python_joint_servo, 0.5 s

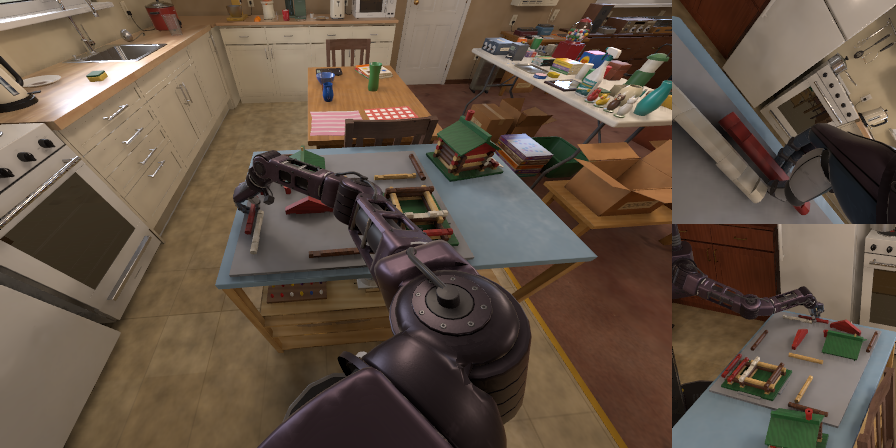R joints 63 36 -59 57 79 -54 -44, 652 -219 848, 16 -13 -98, 64 77 0, 15, tips 13 24 105, 20 52 106, 5 52 106, -8 34 56, -18 33 50. Torso joints 638. Base. Head -45 49. Camera 107 -57 1356, 46 -46 -76, -70 -71 0
arm.servo_j([1.092, 0.621, -1.021, 0.997, 1.376, -0.938, -0.769])
arm.gripper.move(0.015)
arm.move_thumb(0.013, 0.024, 0.105)
arm.move_index(0.020, 0.052, 0.106)
arm.move_middle(0.005, 0.052, 0.106)
arm.move_ring(-0.008, 0.034, 0.056)
arm.move_little(-0.018, 0.033, 0.050)
torso.move(0.638)
base.move(0.000, 0.000, 0.000)
head.move(-0.781, 0.856)

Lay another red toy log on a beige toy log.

arm.servo_j([1.108, 0.636, -1.020, 1.028, 1.371, -0.962, -0.743])
arm.gripper.move(0.000)
arm.move_thumb(0.014, 0.038, 0.100)
arm.move_index(0.019, 0.045, 0.103)
arm.move_middle(0.004, 0.046, 0.102)
arm.move_ring(-0.008, 0.034, 0.051)
arm.move_little(-0.018, 0.033, 0.046)
